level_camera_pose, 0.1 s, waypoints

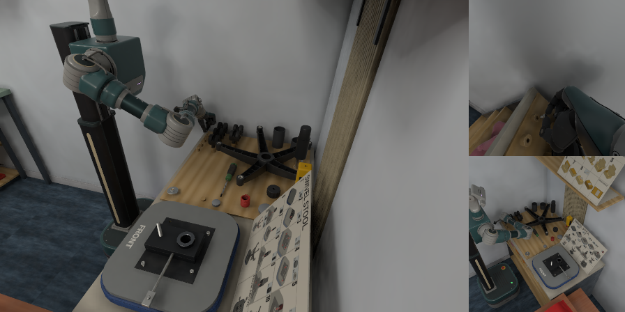R -123 667 1189, 23 97 -6, 25 0 97, 0, tips 17 36 106, 19 57 107, 7 43 69, -10 41 60, -21 40 55. Base. Camera 1429, 1 57 82, 100 -2 0
R469667547523597494525500597000t500500500i500500500m500500500r500500500l500500500 B500500500

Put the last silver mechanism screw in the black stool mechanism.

R470662546524597493525501597000t500502499i500498499r500499500l500500501
